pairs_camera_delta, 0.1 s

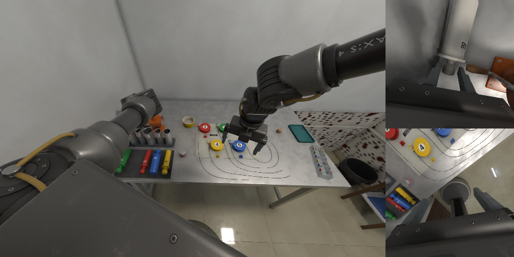R 180 66 498, 0 67 74, 90 33 -30, 110. L -402 -13 936, -25 43 87, 96 21 17, 40. Base. Camera 720, 0 -67 -74

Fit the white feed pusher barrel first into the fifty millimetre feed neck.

L: position x=+0 y=+2 z=+4 rotation rx=+0.1 ry=+0.0 rz=+0.0 | base forward=+0 left=+0 turn_left=+0.0
